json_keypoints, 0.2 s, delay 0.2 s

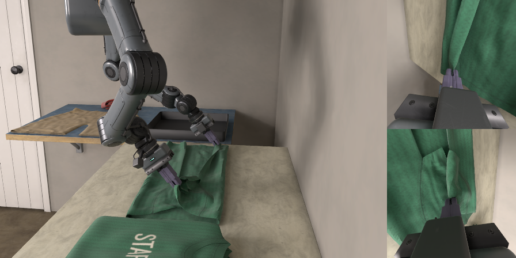R 223 -284 54, 59 -17 -79, 75 -24 62, 3. L 447 168 31, 59 -18 -79, -75 24 -62, 4. Base. Camera 106 -1392 546, 15 95 -27, 99 -15 0
{"right": {"points": [152.2, -263.6, 148.9, 214.4, -281.4, 47.2, 231.9, -287.0, 61.5]}, "left": {"points": [375.7, 189.3, 125.4, 437.8, 170.9, 23.7, 455.7, 165.1, 38.5]}, "base": [0.0, 0.0, 0.000]}

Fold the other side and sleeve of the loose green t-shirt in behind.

{"right": {"points": [141.4, -260.7, 131.2, 207.8, -279.9, 32.5, 222.8, -284.6, 45.6]}, "left": {"points": [369.4, 190.1, 118.1, 436.3, 170.9, 19.8, 452.0, 165.7, 33.9]}, "base": [0.1, 0.0, 0.000]}
